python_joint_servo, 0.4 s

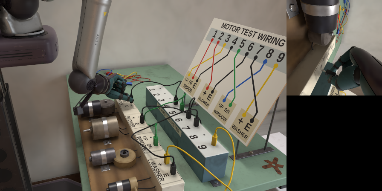R joints 42 67 -14 122 -85 -77 -80, 377 -129 85, 85 -5 -53, 2 100 -5, 1, tips 17 35 124, 16 57 125, 7 45 62, -10 43 56, -22 42 51. Torso joints 800. Base. Camera 148 -930 489, 30 85 -43, 94 -33 0
arm.servo_j([0.735, 1.178, -0.251, 2.124, -1.485, -1.346, -1.395])
arm.gripper.move(0.001)
arm.move_thumb(0.017, 0.035, 0.124)
arm.move_index(0.016, 0.057, 0.125)
arm.move_middle(0.007, 0.045, 0.062)
arm.move_ring(-0.010, 0.043, 0.056)
arm.move_little(-0.022, 0.042, 0.051)
torso.move(0.800)
base.move(0.000, 0.000, 0.000)

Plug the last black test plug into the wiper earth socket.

arm.servo_j([0.738, 1.195, -0.248, 2.113, -1.481, -1.345, -1.400])
arm.gripper.move(0.000)
arm.move_thumb(0.019, 0.049, 0.120)
arm.move_index(0.019, 0.043, 0.120)
arm.move_ring(-0.010, 0.044, 0.056)
